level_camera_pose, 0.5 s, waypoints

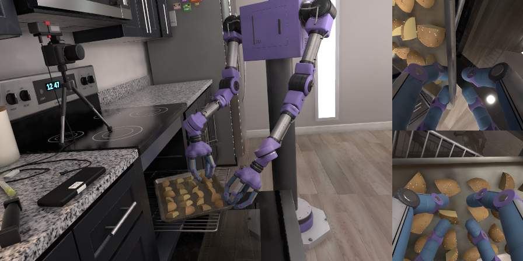R -44 636 1397, 7 98 -17, -54 -11 -83, 46, tips 0 -32 179, 33 0 179, 0 33 179, -33 0 179. L 80 702 1220, -65 74 -16, 36 48 80, 27, tips 0 23 179, 24 0 179, 0 -24 179, -24 0 179. Camera 712, -3 27 96, 99 12 0
R489659599507598483446489417046t500500500i500500500m500500500r500500500 L520675555435574484536548580027t500500500i500500500m500500500r500500500

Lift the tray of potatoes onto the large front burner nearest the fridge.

L520676555435574484536548580008t500490500i499500500m500511499r511500500
